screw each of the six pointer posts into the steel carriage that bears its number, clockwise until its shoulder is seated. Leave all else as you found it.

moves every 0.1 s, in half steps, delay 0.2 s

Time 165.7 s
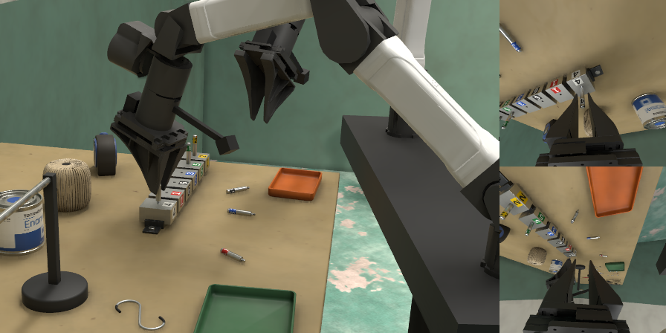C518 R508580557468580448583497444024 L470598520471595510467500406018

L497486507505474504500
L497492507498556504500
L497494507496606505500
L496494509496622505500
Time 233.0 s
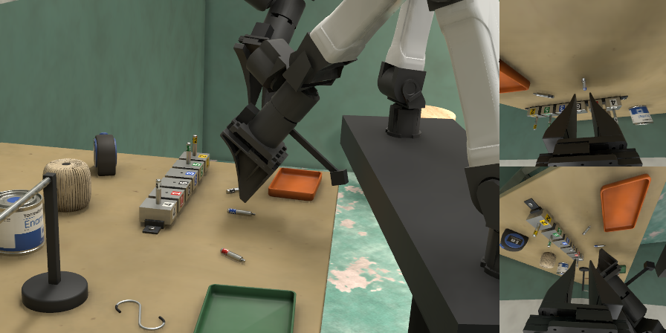C518 R508579572468579448583497444024 L503605531444582515469496405024

hold
L502512494
L502522490497500497500
L502532490
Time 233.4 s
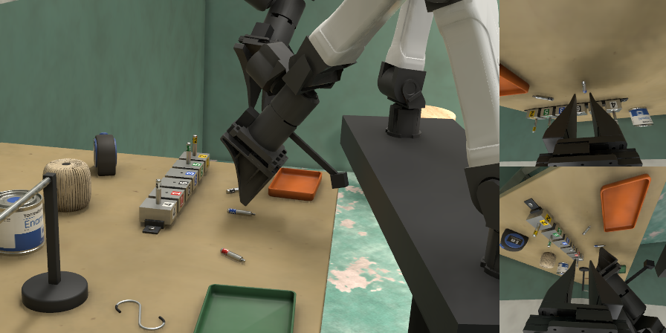C518 R508579572468579448583497444024 L503606530445582514470496405024

L502534490
L501530492499500497500
L501524494
L502520496
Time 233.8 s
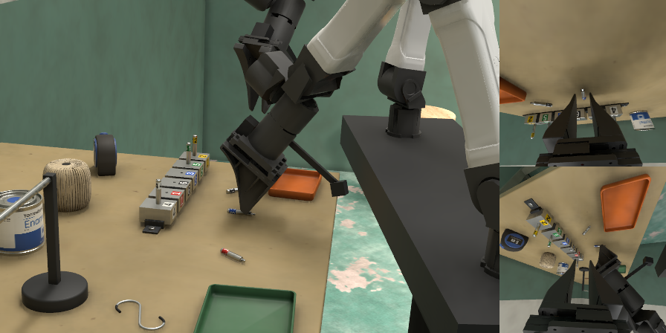C518 R508579572468579448583497444024 L503610529446583514470496405024

L502516496499500497500
L502516494499500497476
hold
hold
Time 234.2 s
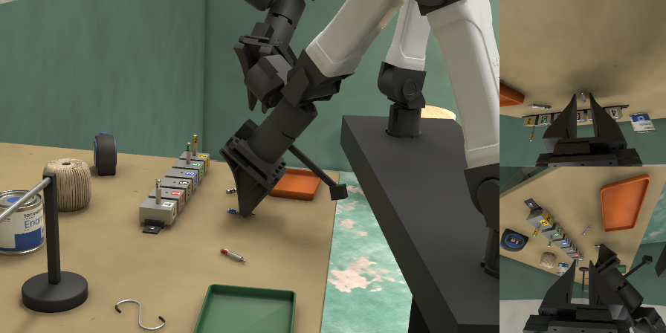C518 R508579572468579448583497444024 L503611529446583514470496405022

hold
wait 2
R501506494490508493500 L497470497501500498500
R495512482480518487500 L491428500502504501500
R489514476471528481500 L492394509509518500500
